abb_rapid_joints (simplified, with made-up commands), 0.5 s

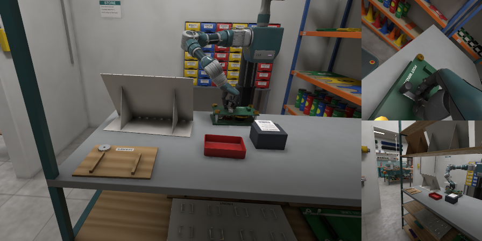R joints 86 71 -107 93 -53 57 98, 465 -281 84, 0 -1 -100, 5 100 -1, 16, tips 14 27 124, 25 57 126, 7 59 126, -10 41 59, -21 40 53. Torso joints 763. Base. Camera 1528 -601 455, -92 5 -39, 5 100 2
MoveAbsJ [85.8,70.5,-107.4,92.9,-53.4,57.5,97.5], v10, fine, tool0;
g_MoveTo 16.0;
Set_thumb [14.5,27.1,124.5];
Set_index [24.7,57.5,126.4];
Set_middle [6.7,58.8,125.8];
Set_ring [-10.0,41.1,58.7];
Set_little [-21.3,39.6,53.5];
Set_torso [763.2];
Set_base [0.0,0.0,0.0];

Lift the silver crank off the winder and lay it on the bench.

MoveAbsJ [87.2,71.2,-106.8,93.7,-53.8,59.0,99.0], v20, fine, tool0;
g_MoveTo 1.3;
Set_thumb [16.6,43.1,120.5];
Set_index [21.7,47.4,123.3];
Set_middle [6.1,50.7,121.7];
Set_ring [-9.9,42.5,56.0];
Set_little [-21.6,41.5,50.9];
Set_base [0.0,-0.3,0.0];
